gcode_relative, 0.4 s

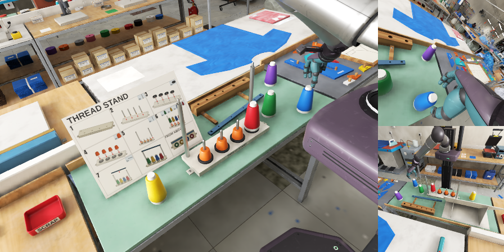R 457 -252 150, 0 0 -100, 84 -54 0, 58, tips 16 10 124, 24 83 126, 6 83 126, -10 40 66, -21 39 59. Base. Camera -110 528 690, 71 -29 -64, -46 -88 -11

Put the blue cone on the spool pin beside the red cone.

G91 G1 X-0.5 Y0.0 Z-12.9 A0.0 B0.0 C0.0 S58.1
